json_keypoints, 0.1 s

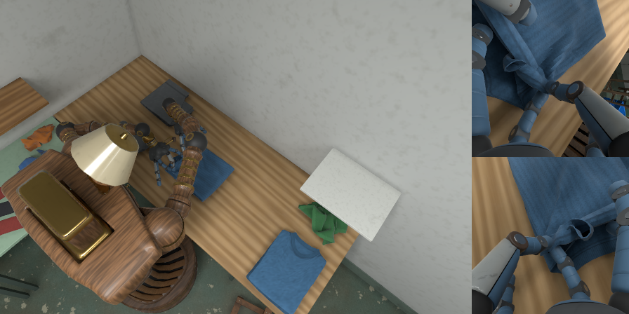R 633 142 856, 0 -66 -75, -31 72 -63, 1, tips 0 -8 176, 116 0 177, -1 13 175, -115 0 177. L 419 124 854, 0 -69 -72, 31 -69 66, 0, tips 0 2 177, 116 0 177, 0 -18 175, -129 0 171. Base. Camera -65 -626 2520, 41 27 -87, 64 -77 6
{"right": {"points": [632.6, 220.7, 946.7, 636.3, 134.2, 862.9, 629.8, 149.2, 849.8], "thumb": [0.0, -7.8, 175.7], "index": [115.8, 0.0, 176.8], "middle": [-0.6, 12.7, 175.0], "ring": [-115.3, 0.0, 177.1]}, "left": {"points": [419.8, 206.9, 940.3, 422.5, 117.0, 860.2, 416.3, 131.0, 846.9], "thumb": [0.0, 2.3, 177.3], "index": [115.5, 0.0, 177.2], "middle": [0.1, -17.6, 175.1], "ring": [-129.1, 0.0, 171.0]}, "base": [0.0, 0.0, 0.000]}

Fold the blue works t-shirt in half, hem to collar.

{"right": {"points": [632.7, 220.4, 946.3, 636.2, 134.3, 862.2, 630.0, 148.6, 849.6], "thumb": [0.0, 3.2, 165.7], "index": [124.3, 0.0, 172.8], "middle": [0.4, -7.8, 159.4], "ring": [-124.3, 0.0, 172.6]}, "left": {"points": [419.8, 206.9, 940.3, 422.5, 117.1, 860.1, 416.3, 130.9, 847.0], "thumb": [0.0, -11.2, 164.8], "index": [124.5, 0.0, 172.7], "middle": [0.2, 5.4, 159.6], "ring": [-132.1, 0.0, 168.5]}, "base": [0.0, 0.2, 0.000]}
